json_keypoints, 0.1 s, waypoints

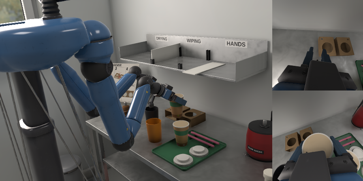R 592 -89 199, 79 -19 -58, -22 -97 1, 84. L 681 168 166, 69 -12 -71, -17 -99 0, 31. Base. Camera -349 -1077 724, 54 78 -31, 80 -59 -10
{"right": {"points": [497.2, -66.5, 269.4, 603.6, -38.0, 198.9, 580.4, -139.5, 199.7]}, "left": {"points": [597.5, 182.3, 251.6, 676.4, 142.9, 166.3, 685.1, 193.0, 166.3]}, "base": [0.0, 0.0, 0.000]}

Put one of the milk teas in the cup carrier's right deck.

{"right": {"points": [582.4, -42.4, 242.1, 686.4, -8.4, 172.6, 672.0, -105.5, 172.9]}, "left": {"points": [597.4, 182.6, 251.5, 676.4, 143.1, 166.3, 685.0, 193.2, 166.3]}, "base": [-0.1, 0.1, 0.000]}
